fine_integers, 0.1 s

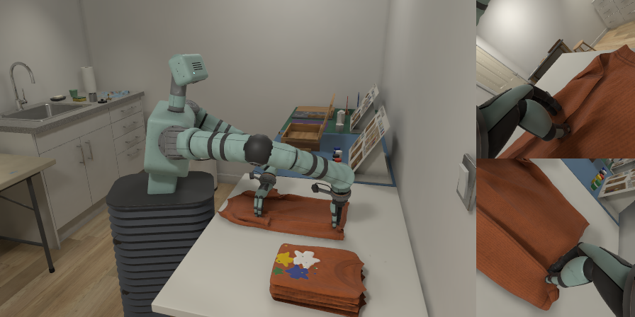R 602 -359 34, -16 -30 -94, 45 83 -34, 0, tips 13 34 105, 19 41 105, 5 41 106. L 361 -222 20, -10 -25 -96, 37 89 -27, 26, tips 13 -20 104, 18 -59 106, 4 -59 105. Base. Camera 197 -1399 690, 7 93 -35, 100 -9 -3
60166,-35859,3356,-7488,-29245,5099,0,1276,3445,10531,1861,4135,10530,456,4112,10572,36053,-22170,2049,-5964,-30074,4099,2598,1284,-1996,10444,1779,-5854,10558,384,-5855,10527,0,0,0

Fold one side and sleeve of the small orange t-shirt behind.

60178,-35860,3338,-7492,-29240,5095,0,1650,6650,8827,1433,1951,9265,403,2987,9902,36130,-22375,1916,-6025,-30378,2921,2602,1219,-1946,10514,1775,-5848,10560,325,-5783,10574,-1,0,2
